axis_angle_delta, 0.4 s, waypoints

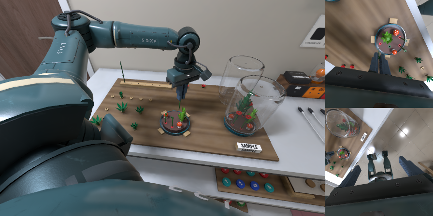R 408 -85 1274, 0 0 -100, 0 -100 0, 110. L 431 321 946, 1 0 -100, -97 25 0, 6. Base. Head 47 44. Camera 85 60 1296, 49 52 -70, 73 -69 0

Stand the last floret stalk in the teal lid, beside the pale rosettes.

right position: 0.0 0.0 0.0
left position: -0.6 -0.9 -0.9; rotation: -0.23 0.22 -0.95 1.4; gripper: 0.6
base: 0.0 0.0 0.0
